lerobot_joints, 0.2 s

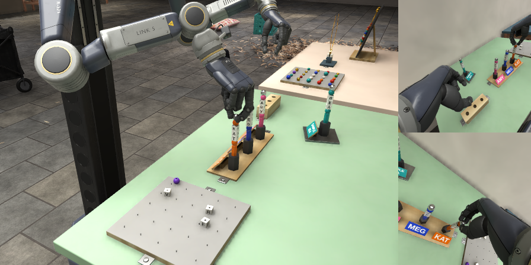R joints 38 38 -77 96 10 -78 49, 520 -113 147, 0 0 -100, 100 -7 0, 6, tips 12 37 124, 24 57 125, 6 58 126, -9 41 59, -21 41 53. L joints 68 24 -35 95 62 -92 -30, 450 302 205, 1 -41 -91, -93 33 -15, 18, tips 15 -23 124, 15 -71 126, 6 -43 74, -10 -40 66, -21 -39 59. Torso joints 704. Base. Camera 824 -792 487, -45 76 -47, 86 51 0
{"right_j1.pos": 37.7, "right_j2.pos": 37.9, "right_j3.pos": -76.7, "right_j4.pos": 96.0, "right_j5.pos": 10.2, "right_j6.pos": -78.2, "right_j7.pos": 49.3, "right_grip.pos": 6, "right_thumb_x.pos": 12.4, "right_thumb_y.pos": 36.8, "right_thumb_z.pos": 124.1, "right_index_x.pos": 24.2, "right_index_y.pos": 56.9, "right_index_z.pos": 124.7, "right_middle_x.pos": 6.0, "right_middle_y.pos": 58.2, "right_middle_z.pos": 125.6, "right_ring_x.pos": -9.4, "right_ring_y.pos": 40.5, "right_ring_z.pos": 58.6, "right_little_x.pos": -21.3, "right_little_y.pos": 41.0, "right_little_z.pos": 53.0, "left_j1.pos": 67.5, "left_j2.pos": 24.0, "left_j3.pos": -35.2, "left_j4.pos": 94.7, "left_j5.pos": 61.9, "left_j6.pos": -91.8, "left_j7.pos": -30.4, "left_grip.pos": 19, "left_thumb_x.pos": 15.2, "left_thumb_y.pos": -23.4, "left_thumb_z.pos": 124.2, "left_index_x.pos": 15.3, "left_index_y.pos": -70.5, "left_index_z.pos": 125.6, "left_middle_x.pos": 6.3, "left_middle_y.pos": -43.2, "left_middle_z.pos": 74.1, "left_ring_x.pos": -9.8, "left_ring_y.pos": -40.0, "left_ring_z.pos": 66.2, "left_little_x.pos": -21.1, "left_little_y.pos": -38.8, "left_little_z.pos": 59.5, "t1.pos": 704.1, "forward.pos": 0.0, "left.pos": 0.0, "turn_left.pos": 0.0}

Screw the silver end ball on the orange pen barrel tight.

{"right_j1.pos": 22.7, "right_j2.pos": 38.1, "right_j3.pos": -68.2, "right_j4.pos": 89.8, "right_j5.pos": -0.7, "right_j6.pos": -94.9, "right_j7.pos": 74.7, "right_grip.pos": 0, "right_thumb_x.pos": 17.9, "right_thumb_y.pos": 44.4, "right_thumb_z.pos": 122.3, "right_index_x.pos": 23.0, "right_index_y.pos": 55.7, "right_index_z.pos": 124.6, "right_middle_x.pos": 5.7, "right_middle_y.pos": 53.6, "right_middle_z.pos": 123.5, "right_ring_x.pos": -10.4, "right_ring_y.pos": 41.2, "right_ring_z.pos": 56.9, "right_little_x.pos": -21.1, "right_little_y.pos": 41.9, "right_little_z.pos": 51.3, "left_j1.pos": 67.5, "left_j2.pos": 24.0, "left_j3.pos": -35.2, "left_j4.pos": 94.6, "left_j5.pos": 61.9, "left_j6.pos": -91.7, "left_j7.pos": -30.4, "left_grip.pos": 19, "left_thumb_x.pos": 15.1, "left_thumb_y.pos": -23.0, "left_thumb_z.pos": 124.1, "left_index_x.pos": 14.9, "left_index_y.pos": -69.9, "left_index_z.pos": 124.8, "left_middle_x.pos": 6.3, "left_middle_y.pos": -43.3, "left_middle_z.pos": 74.3, "left_ring_x.pos": -9.9, "left_ring_y.pos": -40.0, "left_ring_z.pos": 65.9, "left_little_x.pos": -20.8, "left_little_y.pos": -38.8, "left_little_z.pos": 59.5, "t1.pos": 704.2, "forward.pos": 0.1, "left.pos": 0.0, "turn_left.pos": 0.0}
